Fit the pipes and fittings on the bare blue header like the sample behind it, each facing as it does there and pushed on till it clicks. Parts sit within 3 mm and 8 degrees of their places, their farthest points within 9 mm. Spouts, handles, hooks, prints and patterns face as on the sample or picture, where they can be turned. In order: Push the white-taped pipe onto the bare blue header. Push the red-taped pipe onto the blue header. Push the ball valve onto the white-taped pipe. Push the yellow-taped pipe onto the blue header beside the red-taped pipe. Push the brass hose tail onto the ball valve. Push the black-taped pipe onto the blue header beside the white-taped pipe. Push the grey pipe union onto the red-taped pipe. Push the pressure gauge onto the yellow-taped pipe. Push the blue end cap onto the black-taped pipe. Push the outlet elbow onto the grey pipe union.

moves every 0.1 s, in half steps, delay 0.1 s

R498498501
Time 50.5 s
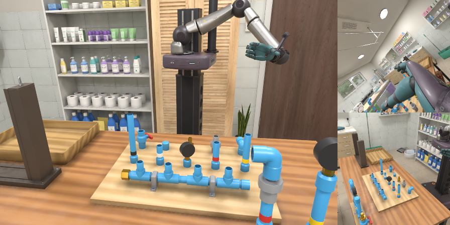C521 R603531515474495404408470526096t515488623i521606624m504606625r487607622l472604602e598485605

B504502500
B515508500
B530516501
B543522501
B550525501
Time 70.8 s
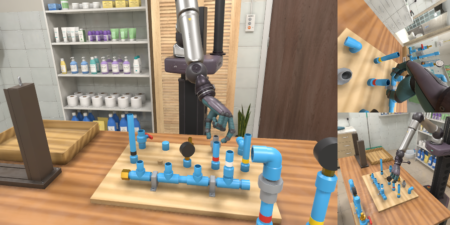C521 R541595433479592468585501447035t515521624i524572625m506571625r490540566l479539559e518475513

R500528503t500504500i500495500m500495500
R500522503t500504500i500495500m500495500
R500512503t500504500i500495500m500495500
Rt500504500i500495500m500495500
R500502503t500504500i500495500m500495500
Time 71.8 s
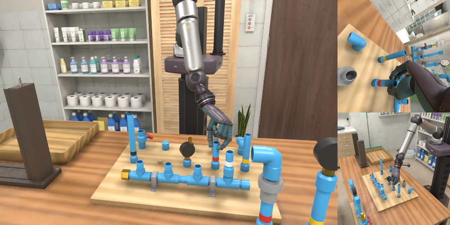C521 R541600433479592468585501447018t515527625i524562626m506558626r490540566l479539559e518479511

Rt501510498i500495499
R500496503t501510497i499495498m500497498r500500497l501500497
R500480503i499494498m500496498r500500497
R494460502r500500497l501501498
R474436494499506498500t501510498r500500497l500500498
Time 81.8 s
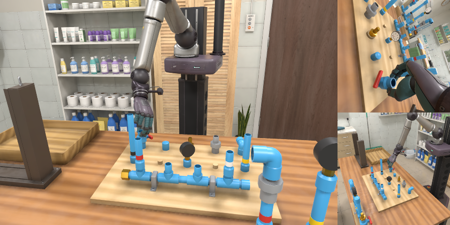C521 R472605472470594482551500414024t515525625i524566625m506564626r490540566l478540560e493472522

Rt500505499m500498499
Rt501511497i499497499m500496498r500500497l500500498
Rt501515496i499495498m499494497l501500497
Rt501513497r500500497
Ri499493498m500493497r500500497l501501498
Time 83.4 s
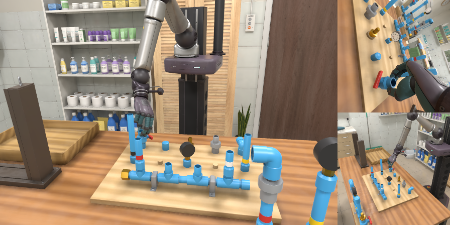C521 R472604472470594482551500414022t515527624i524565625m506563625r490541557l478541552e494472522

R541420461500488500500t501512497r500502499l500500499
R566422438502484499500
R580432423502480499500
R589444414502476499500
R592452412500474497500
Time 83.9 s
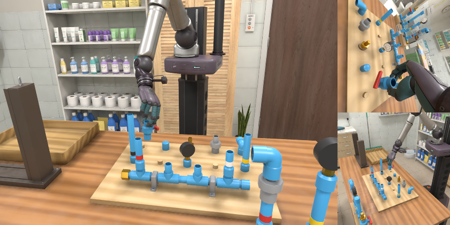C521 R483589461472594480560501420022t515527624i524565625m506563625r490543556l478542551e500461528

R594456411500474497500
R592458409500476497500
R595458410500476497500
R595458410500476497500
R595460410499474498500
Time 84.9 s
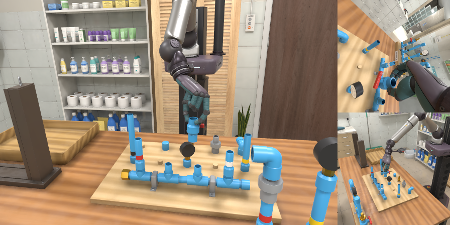C521 R524572421484595473585500447022t515527624i524565625m506563625r490543556l478542551e524471516

R594466411500474497500
R585472417500478497500
R571484434499482498500
R549494455499486498500
R525500477
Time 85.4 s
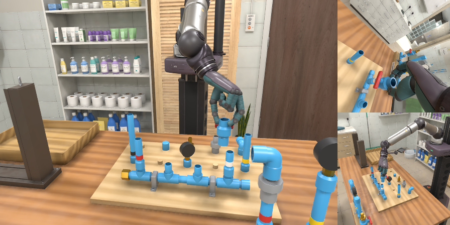C521 R542567403489595472593499462022t515527624i524565625m506563625r490543556l478542551e530488507

hold
hold
R500496503
hold
hold
hold
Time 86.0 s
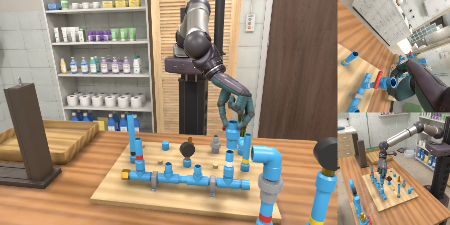C521 R545567401490595472594499465022t515527624i524565625m506563625r490543556l478542551e530491506

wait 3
R494502502503504500500
R491506501504508499500
R493512500
R497514502
R498518504
R498518504
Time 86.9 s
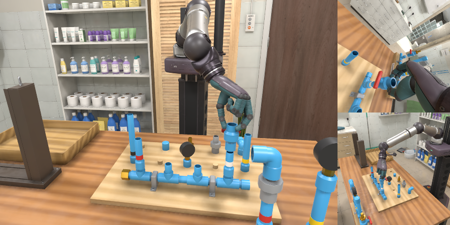C521 R544569401490596474592500461022t515527624i524565625m506563625r490543556l478542551e530493506

R498514504
hold
R500500503
hold
hold
R500508503t502520494i499489496m499490496l501500501
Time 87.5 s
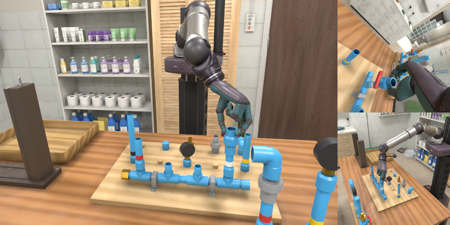C521 R544572401490596474592499461022t515527624i524565625m506563625r490543556l478542551e530494505

R498520504t503529489i498484494m499486494
R498528504t503530489
R498528504
R500526503l500500499
R498530504t504530489
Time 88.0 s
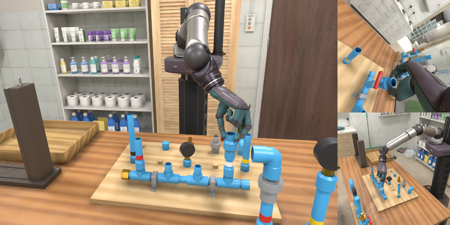C521 R544576401490596473592499461020t514528624i524564625m505562625r490543556l478542551e530496505

R498530504
R498528504
hold
hold
R497532507t505532487m500485494
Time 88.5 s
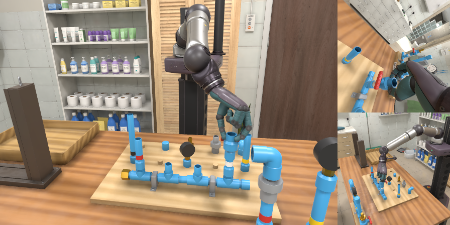C521 R544576400490596473592499461020t514528624i524563624m505562624r490543556l478542551e530497504

R496538505t505534486i498485495
Rm500484493
R496536505
hold
hold
R496512505t504529490i498488497m500488496e493502500
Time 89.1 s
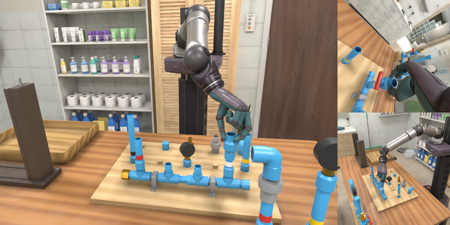C521 R544577400490596472592498461020t513527624i524563624m505561624r490543556l478542551e530498504

R496490505t504525492i498490498m500490497
R496486505t504522493i498492498m501491497
R498488504t503519495m501492497
Rt502518495i499492498
Rt501517495i499493498m500493497
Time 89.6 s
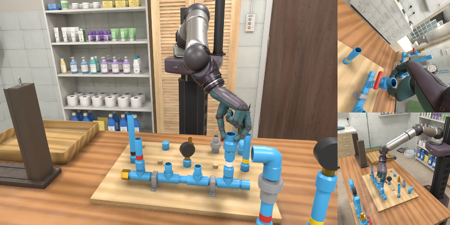C521 R544576400490596474592499461021t515526624i524564625m506562625r490543556l478542551e529496505

Rt501516495i499494498
R498496504t500515496
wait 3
Rt500513497i499495499m499494498
Rt500505499i500498500m500497499
R498494504t500499500i500501500m500501500
Rt500497500i500503500m501503500
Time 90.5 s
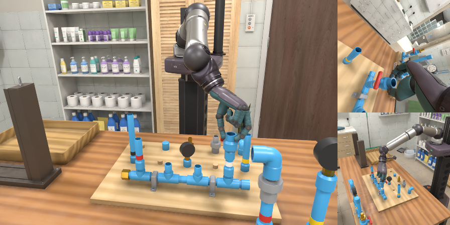C521 R544576401490596474592499461023t515526625i524565625m506563625r490543556l478542551e529496505

Rt500495500i500504500m500504500
Rt500491500i500511500m500512500r500498503l500499503
Rt500493500i499509500r500497504
Rt500497500i499505500r500500505l501498506
Rm500502500r500499503l501499503
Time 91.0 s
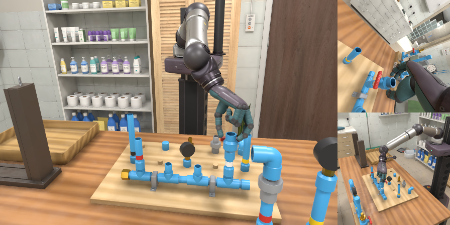C521 R543575401490596474592499461043t515517625i524576625m506575626r490541559l478540553e529496505

Rr500500502
Rr500500502l500500502
R499488506r500500502l500500503
R499476506r500500502l500500502
R512466521498500501500r500500502l500500502
R529466541495500503500r500500502
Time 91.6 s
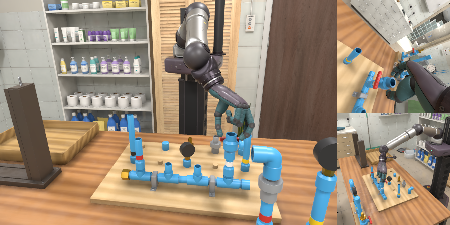C521 R543573401490596474592499461043t515518625i523576625m506576626r490541564l478539558e530493506

R549484566492502503500
R560504580491502504500r500499501
R564526589491502504500l501500500
R563536588492500506500e518442536
R560544587492502506500
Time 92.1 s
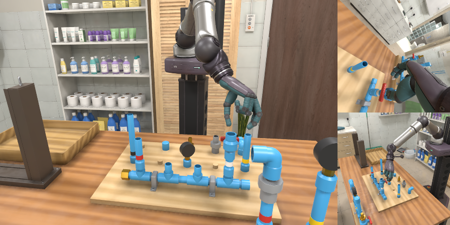C521 R555573415487594468592499461043t515518625i523576625m506576626r490540566l479539560e537475514

R558546581493502505500
R545544566495502503500
R530536545497500502500
R513526525
hold
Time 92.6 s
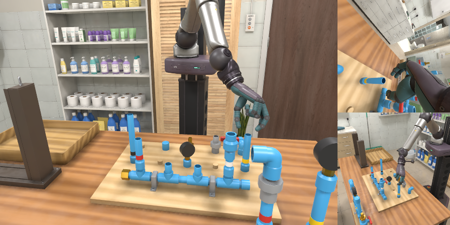C521 R565582428484592464592501460043t515518625i523576625m506576626r490540566l479539560e536471517

hold
hold
R501512502t500504500i500496500m500496500
R501526502t500506500i500495500m500495500
R501536502i500495500m500495500
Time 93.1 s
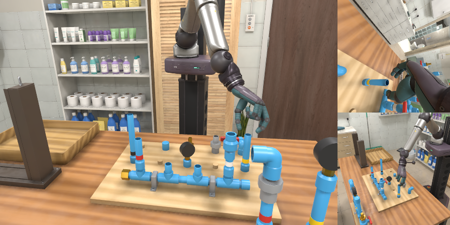C521 R565584429484592464592501460039t515520625i523573625m506574626r490540566l479539560e535473516

R500534500t500505500i500495500m500494500
R498528501t500505500i500495500m500494500
R500522503t500505500i500495500m500494500
R500514503t500505500i500495500m500494500
Rt500505500i500495500m500494500
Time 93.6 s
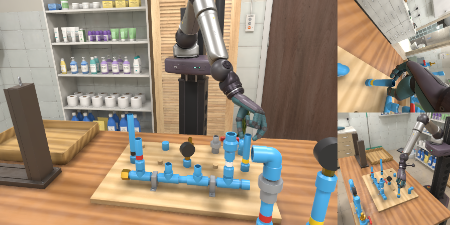C521 R566591429484592465592501460023t515527625i523566625m506565626r490540566l479539560e534477513

Rt500505500i500495500m500494500
Rt500501500i500495500m500494500
Rt501505499i500498500m500498499
Rt501511497i499497499m500497498r500501498l500500498
Rt502516495i499496498m499496497r500500497
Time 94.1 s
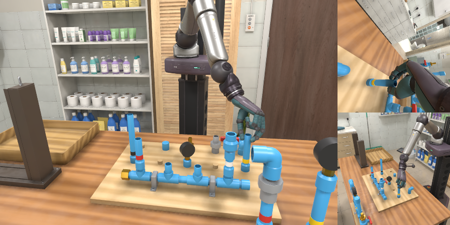C521 R566592429484592464592500460016t515529625i524561626m507560626r490540566l479539559e533477513

Ri499495498m499494497r500500497l501500497
Rt501514496i499492497m500492497r500500497
R500496503i499491497m500492497r500500497l501500498
R500480503r500500497l500500498
R494458502
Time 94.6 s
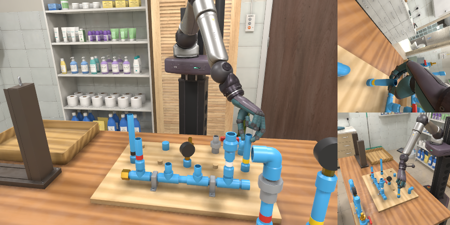C521 R566592429484592465592501460014t515531624i524562625m506560625r490540561l479539556e534477513

R471434494499504498500r500500497l500500498
R443422486500510500500
R410426474502516499500m500493497r500501498l500501498e488466521
R388438467502518499500e478480511
R374452462503522498500
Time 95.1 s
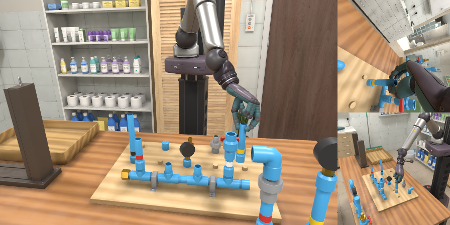C521 R556578426482592466589500455014t515531624i524562625m506560625r491540558l479540553e533469518

R372462462502522496500r499501499l500501499
R372464462500522497500
R370466463502522499500
R369468461502522499500r500501499l500501499
R369470461502522499500
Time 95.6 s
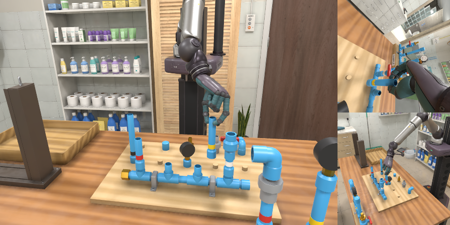C521 R528571417479593470581499441014t515531624i524562625m507560625r490541557l478541552e527471516

R372474462500522497500
R378480464502520499500
R404490473502516499500
R433502482502512499500e468532483
R464504491e476520490
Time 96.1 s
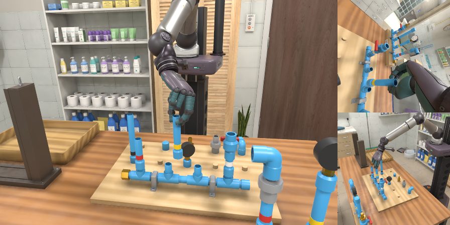C521 R503567409476594475571500430014t515531624i524562625m507560625r490542556l478542551e520477512

R483502497e487510495
hold
hold
hold
hold
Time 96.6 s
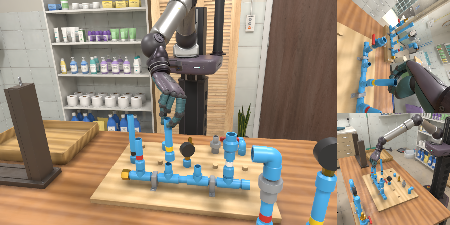C521 R500568408476594476570499428014t515531624i524562625m507560625r490542556l478542551e518478512

hold
R497504507495500503500
R496510508493500507500
R496516508
R497516507
R498520504
R498520504
